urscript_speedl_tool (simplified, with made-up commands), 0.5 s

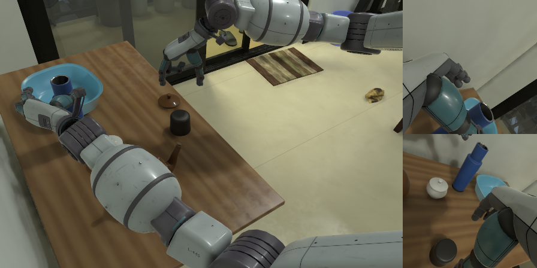R -42 644 914, 2 100 -1, -100 2 -1, 65, tips 21 -1 153, 21 115 155, 9 54 93. L -375 583 752, -10 24 97, 99 -2 11, 108, tips 22 6 154, 30 -122 155, 6 -122 154. Camera 1549, 2 69 72, 100 -4 0

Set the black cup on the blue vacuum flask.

right: speedl(in_tool([-0.002, 0.003, 0.085, 0.00, 0.00, 0.00]), a=5)
right: rq_move(117)
right: set_thumb([0.000, 0.000, 0.000])
right: set_index([0.000, 0.000, 0.000])
right: set_middle([0.000, 0.000, 0.000])
left: speedl(in_tool([-0.079, -0.001, 0.020, 0.00, 0.00, 0.00]), a=5)
left: rq_move(23)
left: set_thumb([0.000, 0.000, 0.000])
left: set_index([0.000, 0.000, 0.000])
left: set_middle([0.000, 0.000, 0.000])
